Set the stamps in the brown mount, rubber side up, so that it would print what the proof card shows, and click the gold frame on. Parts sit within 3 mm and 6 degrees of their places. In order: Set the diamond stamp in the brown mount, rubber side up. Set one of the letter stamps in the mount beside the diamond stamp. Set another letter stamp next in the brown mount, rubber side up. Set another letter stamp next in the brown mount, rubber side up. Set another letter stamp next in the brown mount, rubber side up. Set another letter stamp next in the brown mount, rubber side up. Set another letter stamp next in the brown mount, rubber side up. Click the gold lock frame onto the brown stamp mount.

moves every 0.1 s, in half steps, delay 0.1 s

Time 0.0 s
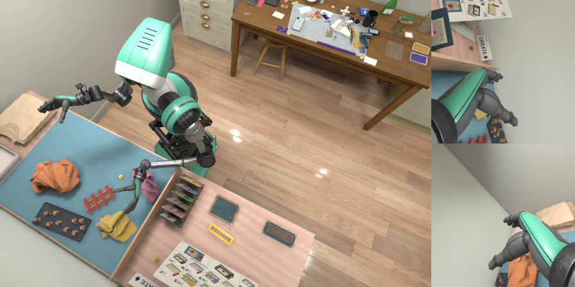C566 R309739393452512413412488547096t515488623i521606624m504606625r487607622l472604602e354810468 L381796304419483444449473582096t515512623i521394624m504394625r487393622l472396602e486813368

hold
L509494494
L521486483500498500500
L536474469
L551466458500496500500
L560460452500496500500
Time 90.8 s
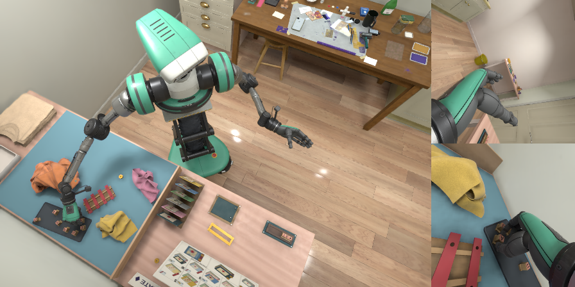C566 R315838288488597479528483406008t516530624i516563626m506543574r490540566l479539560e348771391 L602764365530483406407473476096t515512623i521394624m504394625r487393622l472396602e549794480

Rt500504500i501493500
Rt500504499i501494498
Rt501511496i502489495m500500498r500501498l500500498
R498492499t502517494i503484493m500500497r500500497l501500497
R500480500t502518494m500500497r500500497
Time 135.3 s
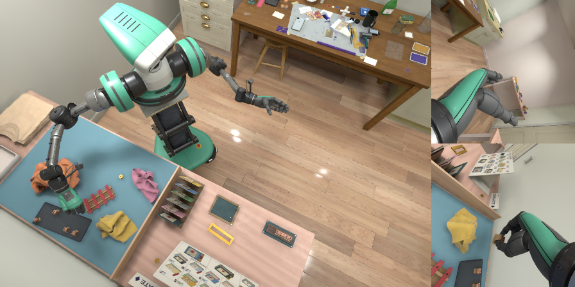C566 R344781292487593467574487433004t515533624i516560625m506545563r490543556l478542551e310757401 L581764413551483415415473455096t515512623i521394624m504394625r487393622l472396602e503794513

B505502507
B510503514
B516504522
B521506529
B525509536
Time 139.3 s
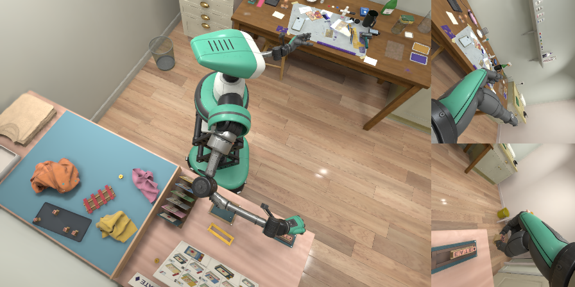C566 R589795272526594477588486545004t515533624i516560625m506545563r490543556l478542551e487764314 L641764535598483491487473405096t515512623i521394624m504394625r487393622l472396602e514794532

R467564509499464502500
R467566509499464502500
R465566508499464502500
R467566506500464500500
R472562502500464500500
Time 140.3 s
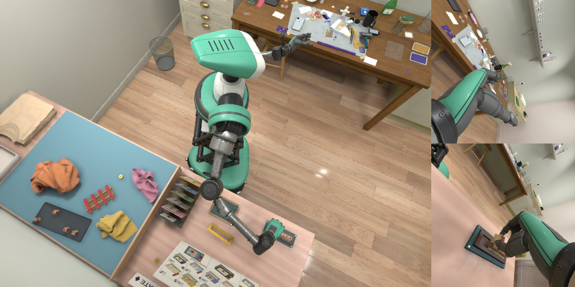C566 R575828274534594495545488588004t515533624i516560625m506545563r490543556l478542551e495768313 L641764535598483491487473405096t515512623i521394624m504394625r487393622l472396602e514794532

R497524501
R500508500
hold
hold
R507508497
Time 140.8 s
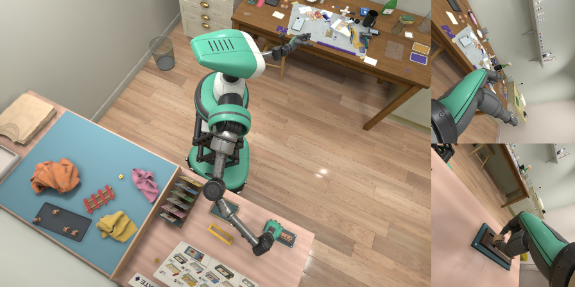C566 R574832274534594496543488590004t515533624i516560625m506545563r490543556l478542551e498769312 L641764535598483491487473405096t515512623i521394624m504394625r487393622l472396602e514794532

R512514494502502501500
R509514494
R504510498
R500508500t503515495
R500508500
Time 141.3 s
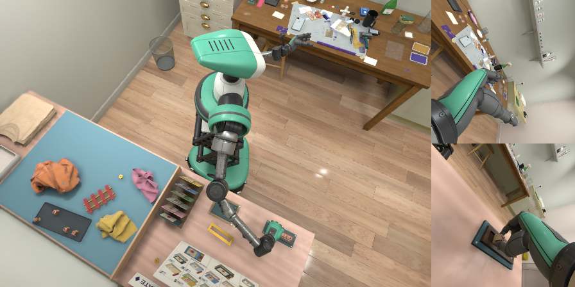C566 R576835273534594496544488589004t515533624i516560625m506545563r490543556l478542551e502770312 L641764535598483491487473405096t515512623i521394624m504394625r487393622l472396602e514794532

hold
hold
hold
R503502499498498499500
R506504499497496498500t501512497i502488496
Rt500504499i500496499
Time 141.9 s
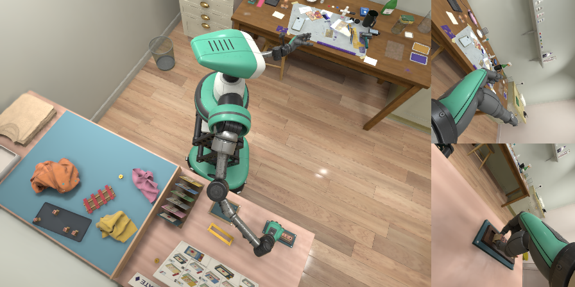C566 R576836273534594496543488589004t516533624i516560625m506545563r490543556l478542551e502770312 L641764535598483491487473405096t515512623i521394624m504394625r487393622l472396602e514794532

R501500498t500499500i500501500
Ri500501500
Rt500499500i500502500
Rt500498500
Ri499502500
Rm500500501
Ri500502500m500500502r500499502l500499501
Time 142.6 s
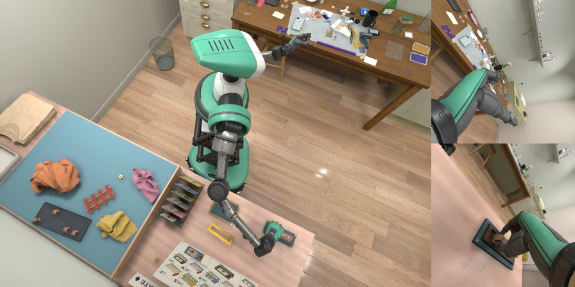C566 R577837273535594495542489590010t516529624i516563625m506545563r490543556l478542551e503770312 L641764535598483491487473405096t515512623i521394624m504394625r487393622l472396602e514794532

Rt500499500m500501503
R500496500t500498500i500503500m500499506r500498506l501498505
R500482500t499496500i499504500m500499504r500499504l501499503
R500464500m500500503l501499505
R499444497500504500500m500500502r500498503l500499504
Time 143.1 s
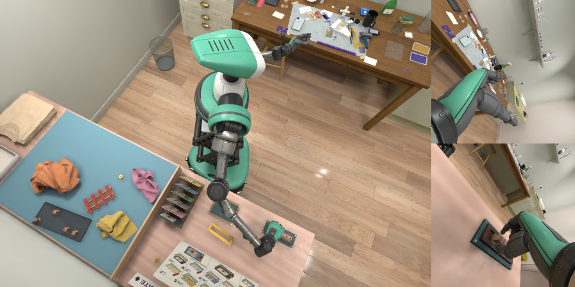C566 R577834273535594495542489590014t515526624i515568625m506544569r490541561l478540555e503770312 L641764535598483491487473405096t515512623i521394624m504394625r487393622l472396602e514794532

R497432493502512501500m500500502r500498504l500499504
R491424492503522502500m500500502r500499503
R488422489504528505500m500500502e457482506
R490422493504530505500m500500502r500501501e459484506
R496426499502528504500m500500502e465488508
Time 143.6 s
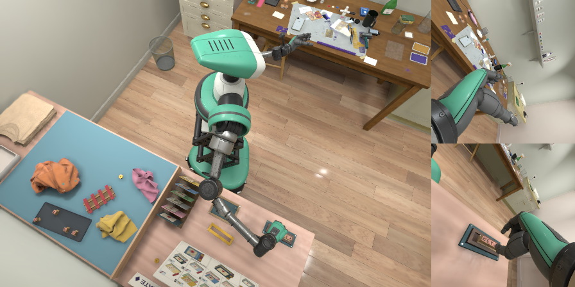C566 R575815270531595491557489581016t515525624i515569626m506544572r490540565l478539559e494766312 L641764535598482491487473405096t515512623i521394624m504394625r487393622l472396602e514794532

R501440503503522502500m500500502
R505456503503516502500
R505478503503508502500
R502492501
hold
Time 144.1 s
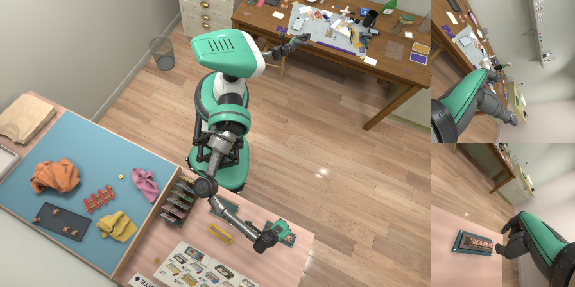C566 R575804271528595489569488571016t515525624i515569626m506544574r490540566l478539559e489764314 L641764535598483491487473405096t515512623i521394624m504394625r487393622l472396602e514794531

hold
hold
B496499497
B489498491
B480498485
B472497479
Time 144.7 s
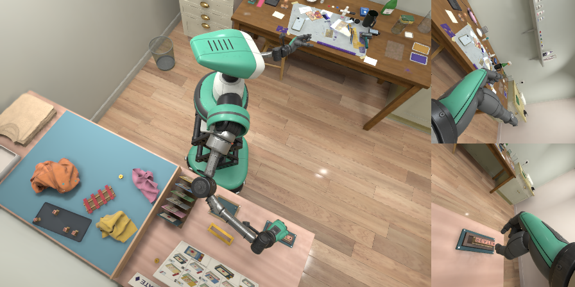C566 R571804270527596489570489570016t515525624i515569626m506544574r490540566l478539559e485764314 L641764533598483489485473405096t515512623i521394624m504394625r487393622l472396602e513794531

B464496473
B458495467
B451495462
B446494457
B440494453
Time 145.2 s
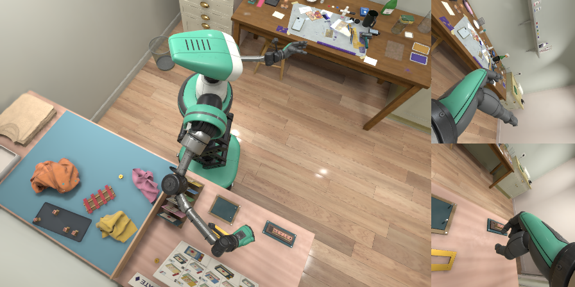C566 R529804264526596486578488562016t515525624i515569626m506544574r490540566l478539559e453764317 L630764517596483478474473407096t515512623i521394624m504394625r487393622l472396602e504794530

B436494450
B432494447
B430494445
B428494444
B428494444
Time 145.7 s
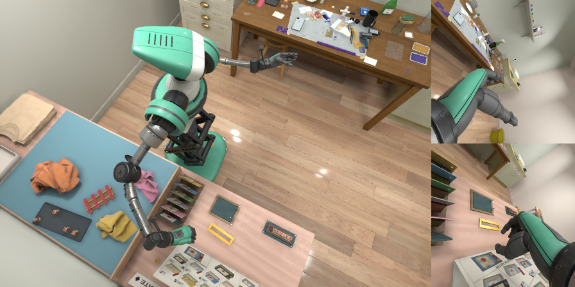C566 R460804265523595481588488546016t515525624i515569626m506544574r490540566l478539559e398764331 L608764494590483460457473414096t515512623i521394624m504394625r487393622l472396602e488794531

B428493444
B429493444
B431494446
B434494448
B438494452
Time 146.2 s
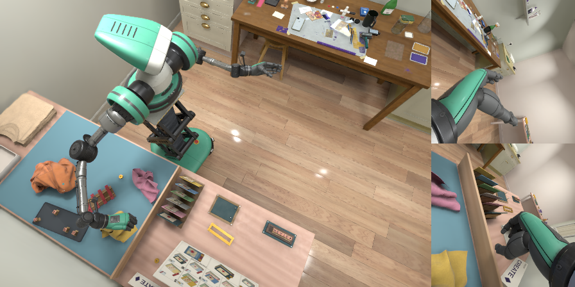C566 R389804280519595477596488527016t515525624i515569626m506544574r490540566l478539559e342764358 L580763475580482443440473425096t515512623i521394624m504394625r487393622l472396602e471794535

B443494455
B449495460
B455495465
B462496470
B469496475
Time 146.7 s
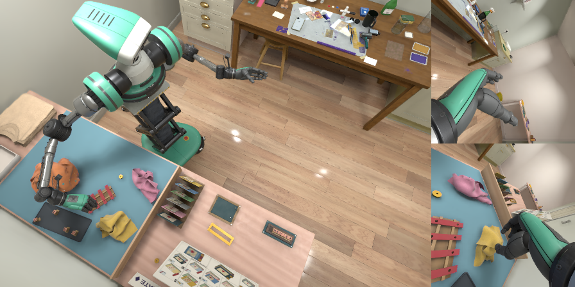C566 R340804301515595474599488512016t515525624i515569626m506544574r490540566l478539559e303764387 L558763465570482431429473435096t515512623i521394624m504394625r487393622l472396602e459794541

B477497482
B485498489
B493499495
hold
hold
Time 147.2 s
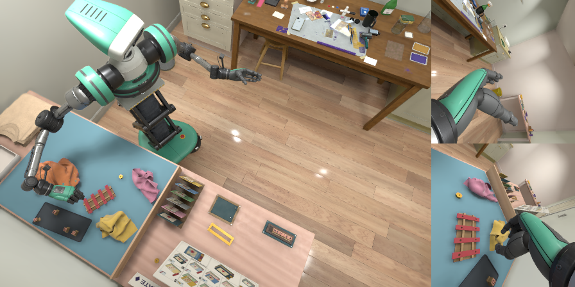C566 R325803310514595473599488507016t515525624i515569626m506544574r490540566l478539559e289764399 L550763462567482428426473438096t515512623i521394624m504394625r487393622l472396602e454794544

hold
hold
hold
R492486497503504499500
R486474493503510499500
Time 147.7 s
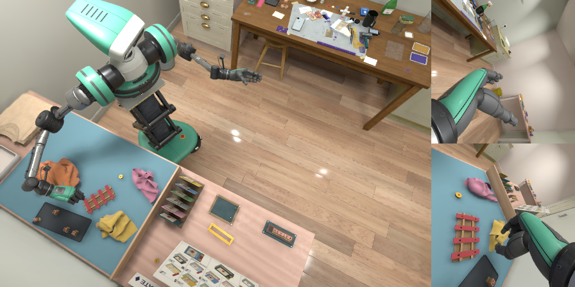C566 R325803309513596474599488507016t515525624i515569626m506544574r490540566l478539559e289764399 L551764462567482428426473438096t515512623i521394624m504394625r487393622l472396602e454794544

R478476487506516499500
R467488484508522498500
R458498480511530498500
R454506478511534498500
R453508477509536497500
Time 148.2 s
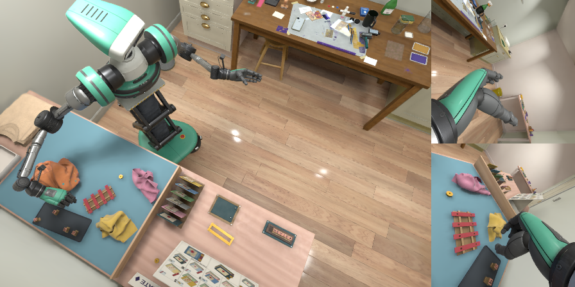C566 R317800305510597478598487486016t515525624i515569626m506544574r490540566l478539559e289762398 L551764462567483428426473438096t515512623i521394624m504394625r487393622l472396602e454794544

R454510478509536497500
R456510479509536497500e497492501
R458512480508534496500e497492501
R458512483508536496500
R460512484507536497500
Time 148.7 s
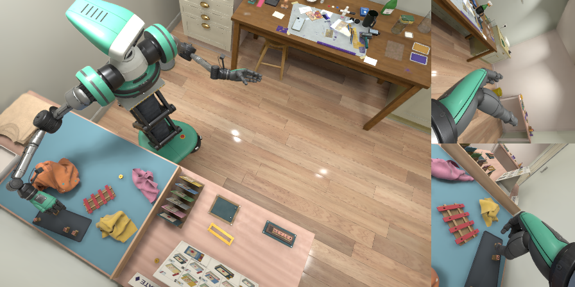C566 R305803300507599484588486454016t515525624i515569626m506544574r490540566l478539559e289761397 L551764462567483428426473438096t515512623i521394624m504394625r487393622l472396602e454794544

R460510484505536496500
R463510484505536496500
R463512487505536496500
R465512488505536496500
R464512489503536495500
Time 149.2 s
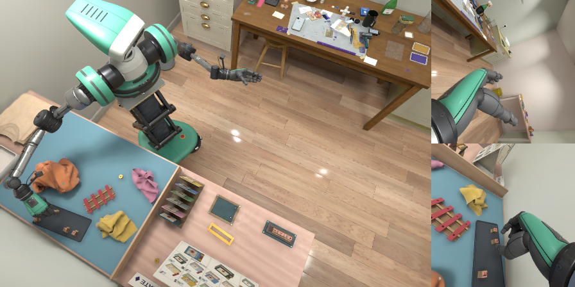C566 R295806296506599488567487427016t515525624i515569626m506544574r490540566l478539559e289762398 L551764462567483428426473438096t515512623i521394624m504394625r487393622l472396602e454794544

R464510489503536495500e493496510
R465510490503536495500e492492512
R467508492503536495500
R466508493502536494500
R467510494501538496500
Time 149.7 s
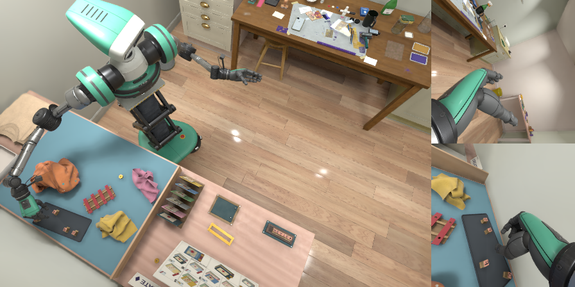C566 R285809293508599489539487409016t515525624i515569626m506544574r490540566l478539559e287761400 L551764462567483428426473438096t515512623i521394624m504394625r487393622l472396602e454794544

R467510494501538496500e499510512
R469510496501536496500e502514508
R469510496501536496500e500508507
R471508497501536496500
R470508498501536496500
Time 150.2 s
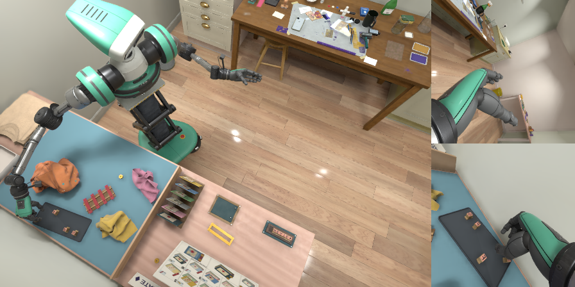C566 R277811291508599487505487401016t515525624i515569626m506544574r490540566l478539559e287763403 L551764462567483428426473438096t515512623i521394624m504394625r487393622l472396602e454794544

R470510498501536496500
R471510497499538494500e503508507
R472510498498538496500e507518505
R474510499498536496500
R474510499498536496500
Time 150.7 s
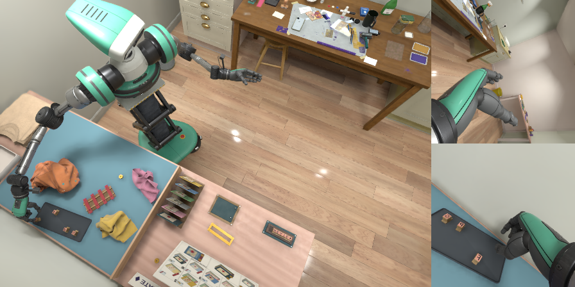C566 R269814291508598484472487405016t515525624i515569626m506544574r490540566l478539559e287764405 L551764462567483428426473438096t515512623i521394624m504394625r487393622l472396602e454794544

R474512499498538496500
R475512497495538497500
R475512497495538497500
R477514498497536498500
R477514498497536498500
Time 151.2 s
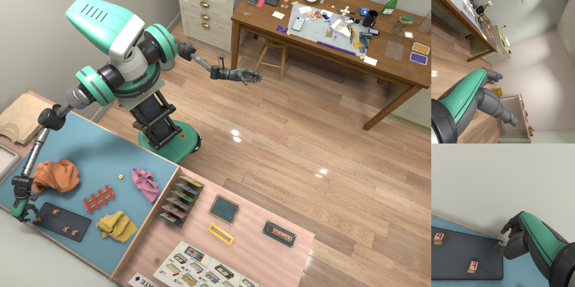C566 R262817290505598478441485421016t515525624i515569626m506544574r490540566l478539559e289767404 L551764462567483428426473438096t515512623i521394624m504394625r487393622l472396602e454794544

R478516497496538499500
R478518497496538499500
R481520496496536499500e513508482
R482522497496534499500e512506479
R485526497494530501500
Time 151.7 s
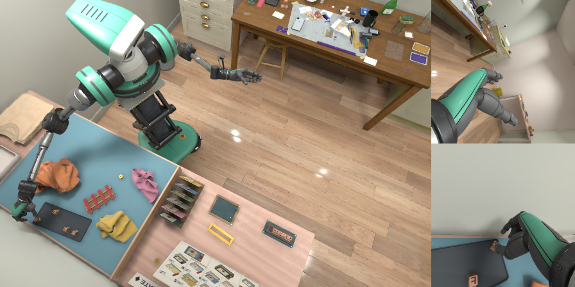C566 R256822289498597474418484445016t515525624i515569626m506544574r490540566l478539559e292770400 L551764462567483428426473438096t515512623i521394624m504394625r487393622l472396602e454794544

R490530498496522499500
R493532500497514501500
R497520501
R500506500500502500500
hold
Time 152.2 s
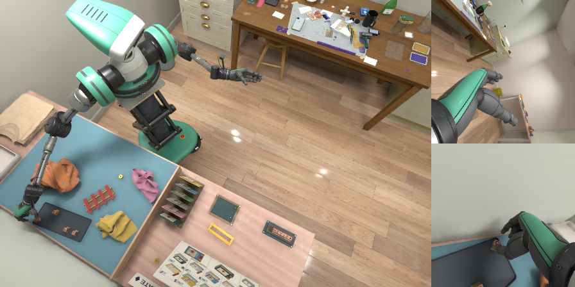C566 R254829289494596472411482458016t515525624i515569626m506544574r490540566l478539559e296773396 L551764462567483428426473438096t515512623i521394624m504394625r487393622l472396602e454794544

hold
R497520501500502500500
R496538502500504500500t500502500i500497500
R497540501t500504499i500495499
R500530500t500501500i500498500
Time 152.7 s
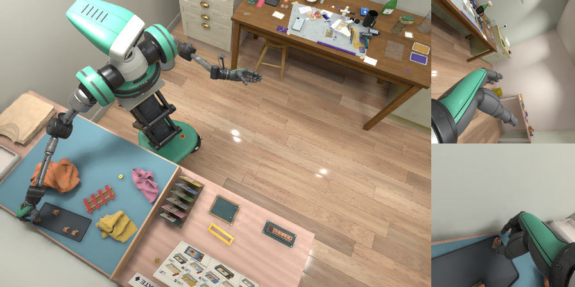C566 R253834289494596472410482460014t515526624i515568626m506544574r490540566l478539559e297774394 L551764462567483428426473438096t515512623i521394624m504394625r487393622l472396602e454794544

R500520500t500503500i500495500
R499512502t500502501
R499506502t500503501i500495500
Rt500504500i501495500
Rt500505500i501495500
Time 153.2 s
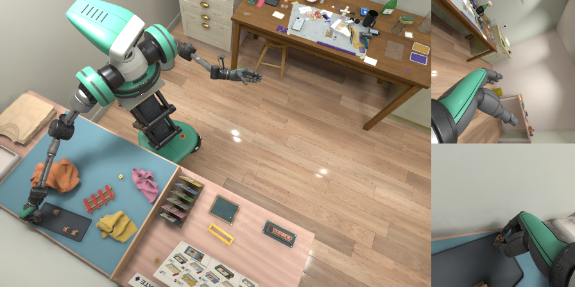C566 R253838289494596472410482460008t515530625i515561626m506544574r490540566l478539559e299775393 L551764462567483428426473438096t515512623i521394624m504394625r487393622l472396602e454794544

R501498498t500503499i500497499
R500490500t500509497i501491497m500500499r500500499l501500499
R500480500t501516495i502485494m500500497r500500497l501500497
R500462500t502518494i503484494
R500452500i503484494m500500497r500500497l501500497
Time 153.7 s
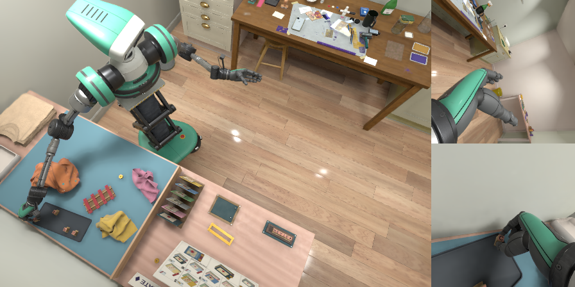C566 R253835289494596472410482460005t515532624i516559625m506544572r490540564l479539557e298775393 L551764462567483428426473438096t515512623i521394624m504394625r487393622l472396602e454794544

R500466500m500500497r500500497e488486506
R500488500m500500497l501501498
R501498498m500500497r500500497l500500498
hold
Rm500500497r500501497l500500498
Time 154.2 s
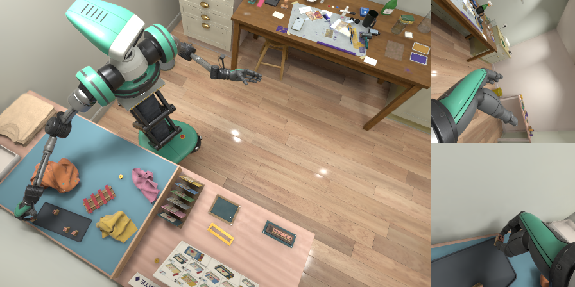C566 R253829289494596472410482460004t515532624i516559625m506544567r490540560l479539554e296772395 L551764462567483428426473438096t515512623i521394624m504394625r487393622l472396602e454794544

hold
R503490502500498500500m500500497l500501499
R508476503500494500500
R515466503500486500500m500501498r499501499l500501499
R524466504501480498500
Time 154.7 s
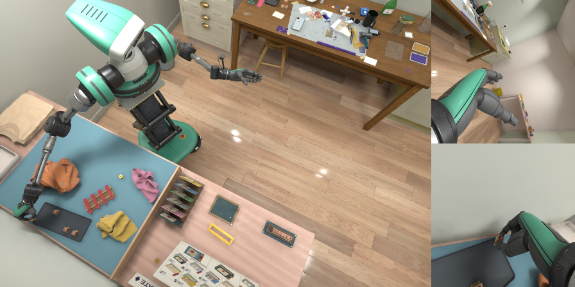C566 R254826289494596472412482457004t515532624i516559625m507544564r490541557l479540552e295772396 L551764462567483428426473438096t515512623i521394624m504394625r487393622l472396602e454794544

R531470507501472498500
R539472507501466498500t503517495r500502499l500501499
R541474507500464500500
R544474506500464500500e481488531
R545476505501464498500e482482526
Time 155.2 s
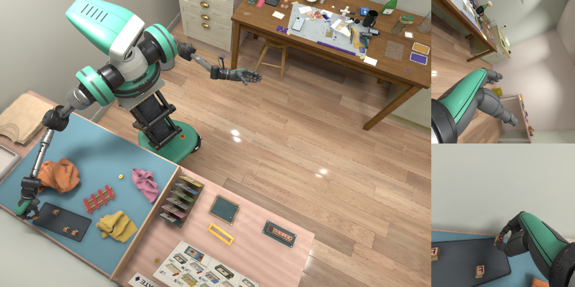C566 R264819291503596472427483434005t516532624i516559625m507545563r490543556l478542551e291771405 L551764462567483428426473438096t515512623i521394624m504394625r487393622l472396602e454794544

R545478505501462498500
R547478503499462497500
R545480505499464497500
R548478504501464498500
R548476504501464498500e500502507
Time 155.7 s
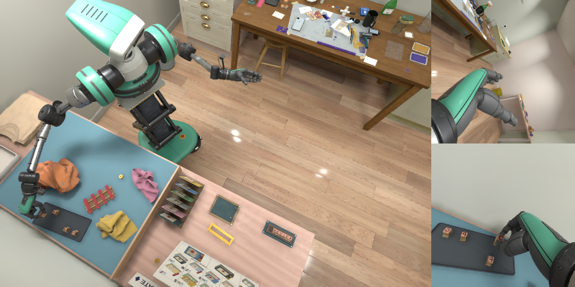C566 R277813292513596475453484413005t516532624i516559625m507545563r490543556l478542551e287767410 L551764462567483428426473438096t515512623i521394624m504394625r487393622l472396602e454794544

R549474503500462500500e503508502
R551476504498462499500
R551476504501462498500
R551474504501464498500
R551472504500464500500
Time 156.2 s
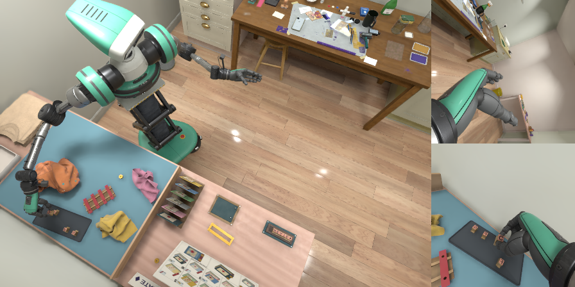C566 R291806294521596482484485402005t516532624i516559625m507545563r490543556l478542551e287767411 L551764462567483428426473438096t515512623i521394624m504394625r487393622l472396602e454794544

R553472505500462500500
R554470506501462498500
R554468506501464498500
R553466508500464500500
R553466508500462500500
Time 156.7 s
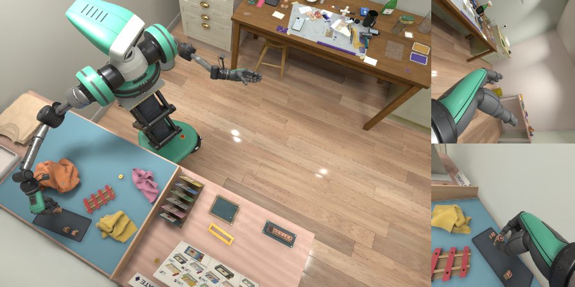C566 R305799296526596490518485403005t516532624i516559625m507545563r490543556l478542551e287766407 L551764462567483428426473438096t515512623i521394624m504394625r487393622l472396602e454794544

R555466509500462500500
R555466509500464500500
R556466510502464501500e502480472
R556468510502464501500
R556470510500462500500
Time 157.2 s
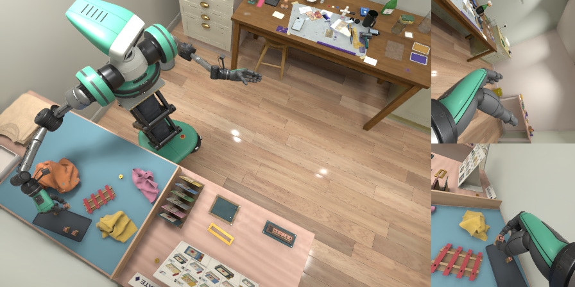C566 R320790298527596499550486414005t516532624i516559625m507545563r490543556l478542551e288763401 L551764462567483428426473438096t515512623i521394624m504394625r487393622l472396602e454794544

R555472512501462498500
R555474512501464498500
R555476512500464500500
R554478510500466500500
R546482510500470500500
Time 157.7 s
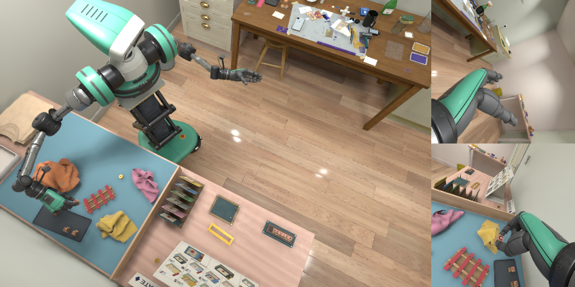C566 R335783302525596508575486436005t516532624i516559625m507545563r490543556l478542551e291759393 L551764462567483428426473438096t515512623i521394624m504394625r487393622l472396602e454794544

R538486509500474500500
R530490506500480500500
R519492504500488500500
R508496503500494500500
hold
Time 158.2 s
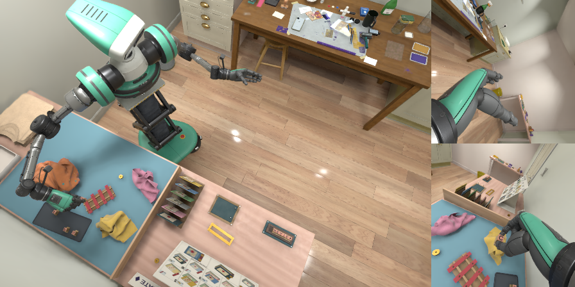C566 R343780304523596513586486451005t516532624i516559625m507545563r490543556l478542551e293755387 L551764462567483428426473438096t515512623i521394624m504394625r487393622l472396602e454794544

R500500500501500498500
hold
hold
B501500500
B503501501
B506502501
